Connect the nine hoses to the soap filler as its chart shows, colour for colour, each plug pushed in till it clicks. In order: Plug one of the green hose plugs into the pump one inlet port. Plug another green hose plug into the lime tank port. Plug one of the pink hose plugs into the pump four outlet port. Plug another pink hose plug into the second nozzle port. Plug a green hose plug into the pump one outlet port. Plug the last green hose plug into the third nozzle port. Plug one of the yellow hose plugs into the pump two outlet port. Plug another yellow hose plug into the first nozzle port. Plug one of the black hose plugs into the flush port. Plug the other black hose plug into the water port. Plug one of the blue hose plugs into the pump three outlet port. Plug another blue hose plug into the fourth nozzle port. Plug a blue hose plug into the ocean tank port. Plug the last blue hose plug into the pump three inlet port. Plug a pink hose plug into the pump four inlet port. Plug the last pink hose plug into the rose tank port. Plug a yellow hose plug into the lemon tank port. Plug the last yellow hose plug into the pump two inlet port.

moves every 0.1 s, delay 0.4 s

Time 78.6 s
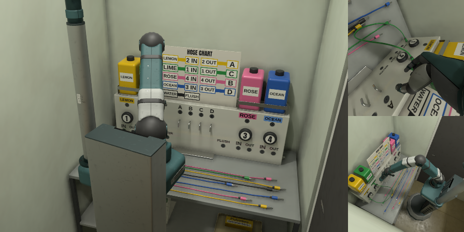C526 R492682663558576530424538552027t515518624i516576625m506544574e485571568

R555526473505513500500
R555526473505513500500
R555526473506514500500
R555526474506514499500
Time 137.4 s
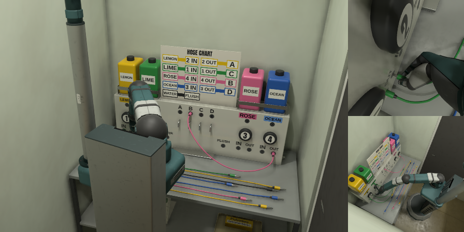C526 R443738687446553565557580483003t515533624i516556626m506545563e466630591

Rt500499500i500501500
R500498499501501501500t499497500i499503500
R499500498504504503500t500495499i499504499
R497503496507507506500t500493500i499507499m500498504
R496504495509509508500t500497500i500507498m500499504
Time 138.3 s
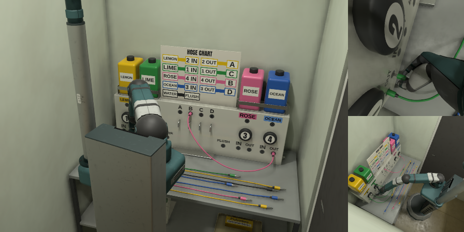C526 R442738686448543574550585485013t515526624i515565625m507544566e465628590

Rm500500505
Rt500504500i500495500
R500501500i500494500
R500502501t499504500i500494500
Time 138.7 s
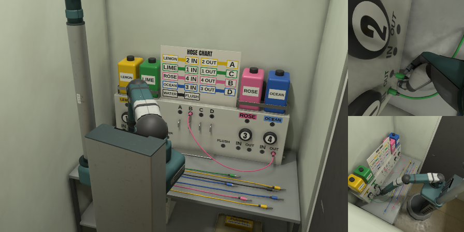C526 R441739686450536579545589487012t515528624i515567626m507543571e465628590

Rt500504500i501494500
Ri500499500
R501500501t500506498i501492497
Rt502521492i504477490m500500497
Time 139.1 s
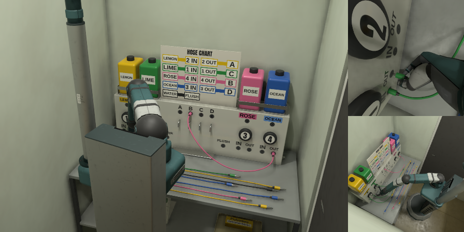C526 R441739686450537579545588487006t515532624i515561626m507544574e465628590

R501499501t504533484i507465481
R501497501t505537480i508463478m500500497
R501497502500500500500t505536481m500500497
R502498504m500500497
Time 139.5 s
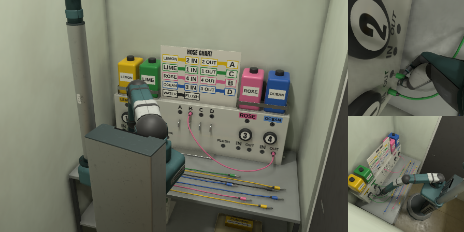C526 R441739686450537579545588487003t515534624i516559625m507544574e465629590

R503498505i508463478m500500497
R503498505500500500500m500500497
hold
Rm500500497
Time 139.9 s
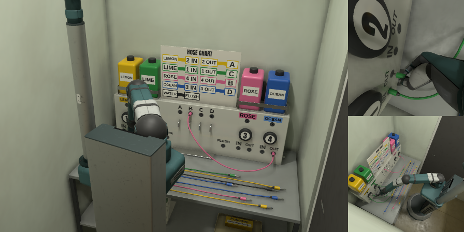C526 R441739686450537578545588487000t515536623i516559625m507544570e465629590

hold
Rt507535482m500500497
R502497505501500500500
R500496509
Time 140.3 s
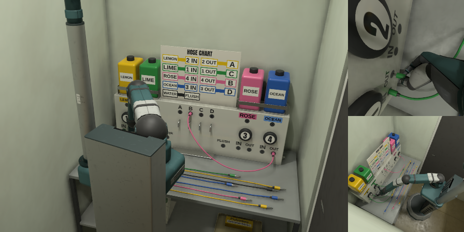C526 R441739686450538578545588486000t514536623i516559625m507544566e465629590

R500494512501499500500m500501499
R502493512
R504492511501500500500
R503493512
R501495514502500500500
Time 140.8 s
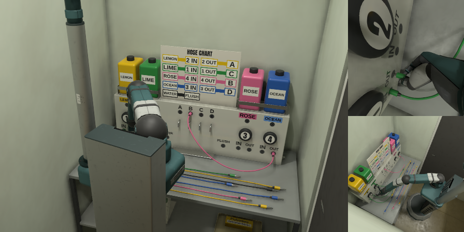C526 R441739688450538578546588486001t514536623i516559625m507544564e465630590

R503495514
R505495513
R506496511
R504496509
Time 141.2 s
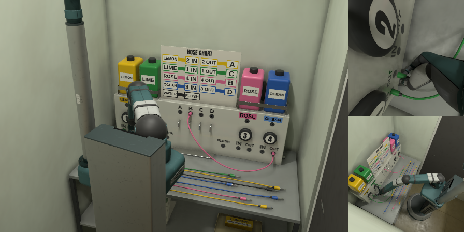C526 R441739689450539577546587485000t512537623i516559625m507545563e465631590

hold
hold
R503496506
hold
